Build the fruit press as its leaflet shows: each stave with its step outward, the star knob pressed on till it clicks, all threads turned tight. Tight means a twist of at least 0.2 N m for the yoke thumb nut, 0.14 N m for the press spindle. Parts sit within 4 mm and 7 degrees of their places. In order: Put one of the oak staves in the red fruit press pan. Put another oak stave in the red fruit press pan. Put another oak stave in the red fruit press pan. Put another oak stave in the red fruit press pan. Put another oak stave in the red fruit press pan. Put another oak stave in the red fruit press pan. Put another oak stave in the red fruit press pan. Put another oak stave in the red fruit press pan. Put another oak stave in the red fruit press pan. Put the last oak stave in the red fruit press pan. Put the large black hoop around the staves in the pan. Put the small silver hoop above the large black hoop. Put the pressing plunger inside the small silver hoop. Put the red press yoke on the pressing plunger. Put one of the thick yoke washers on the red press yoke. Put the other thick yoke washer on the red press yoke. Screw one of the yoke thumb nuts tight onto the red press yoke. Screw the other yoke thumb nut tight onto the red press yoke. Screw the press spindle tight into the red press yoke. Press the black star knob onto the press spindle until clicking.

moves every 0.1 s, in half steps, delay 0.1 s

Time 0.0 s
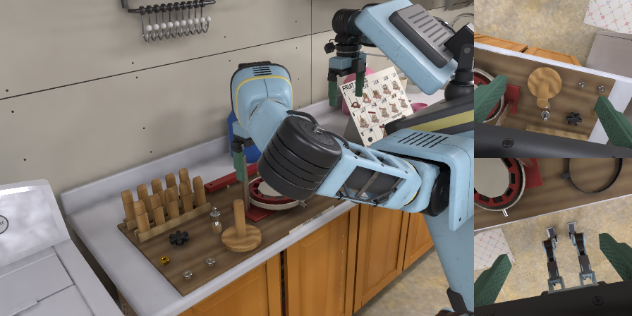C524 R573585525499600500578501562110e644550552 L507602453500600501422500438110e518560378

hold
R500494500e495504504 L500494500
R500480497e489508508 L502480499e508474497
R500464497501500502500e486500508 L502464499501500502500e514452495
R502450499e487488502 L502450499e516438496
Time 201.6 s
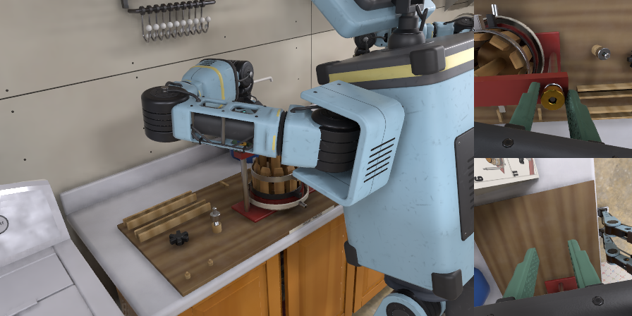C524 R602605586500600500563500423037e676552563 L495610506500600500418500443034e460557438

L500498500500382500500
L498498499500382500500
L500500500500382497500e502488497
L500500500501382498500
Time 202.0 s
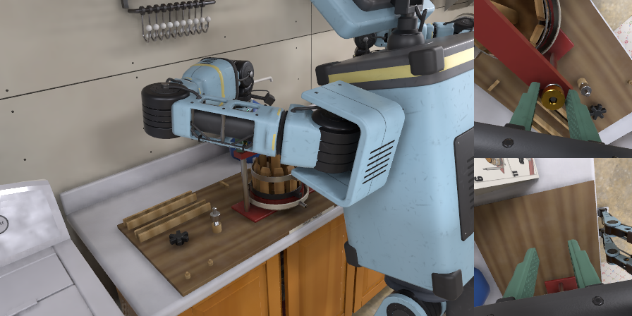C524 R602605586500600500563500423037e676553563 L495610506500600500480500402034e460556438

L500498500500382500500
L501504498498382499500e500490500
L500500500501382498500
L500498500501382498500
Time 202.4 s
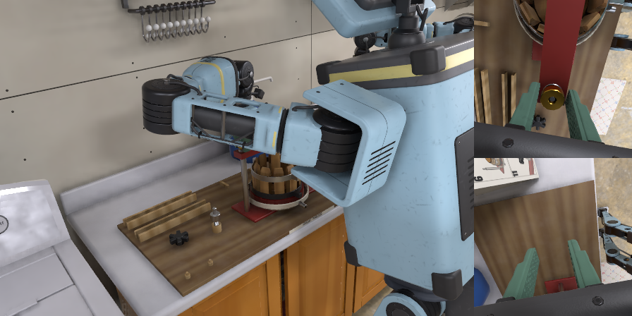C524 R602605586500600500563500423037e676553563 L495610506500600500571500430034e460553438

L500498500500382500500
L500500500498382499500e504484501
L499500502500382500500
L499500502500382500500
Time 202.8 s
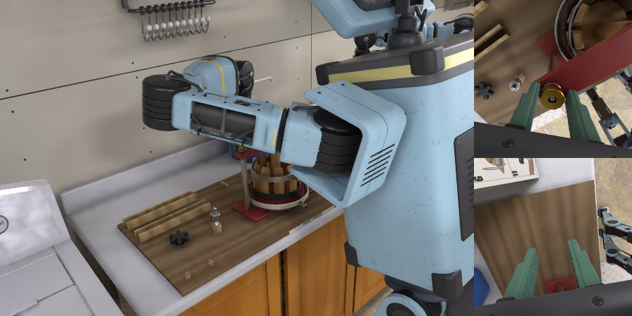C524 R602605586500600500563500423037e676552563 L495610506500600500599500510034e461550438

L500502500501382498500
L500500500501382498500e502484497
L498500499498382499500
L500498500498382499500
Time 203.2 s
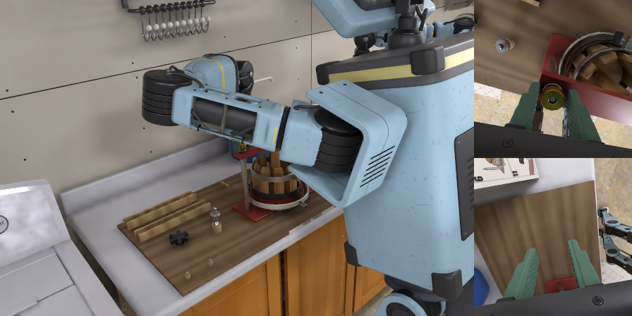C524 R602605586500600500563500423037e676552563 L495610506500600500555500583034e461548438

L500500500500382500500
L500500500500382500500e504482498
L500500500501382498500
L500498500501390498500
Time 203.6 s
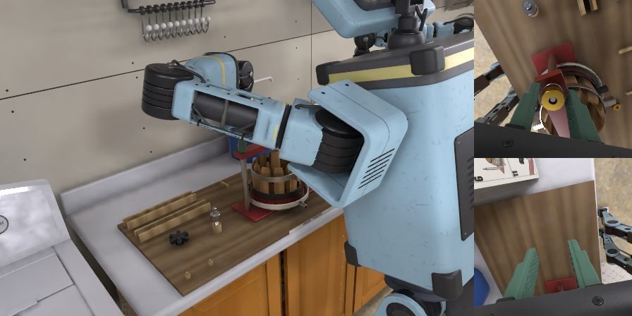C524 R602605586500600500563500423037e676552563 L495610506500600499481501598034e462546438

L501500498500430500500
L500500500
hold
hold
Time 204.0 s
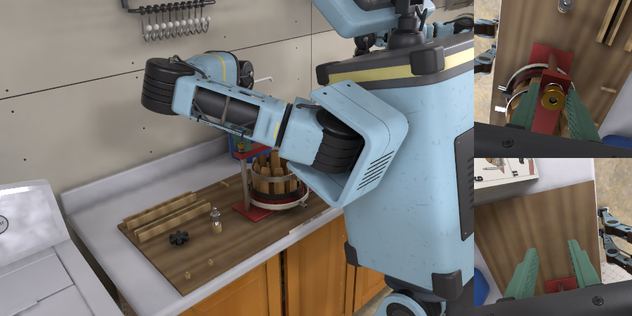C524 R602605586500600500563500423037e676552563 L495610506500600500434500575034e462544438

L500500500500548500490
L500500500500598500500e497508500
L500500500500616500500
L500500500499618502500
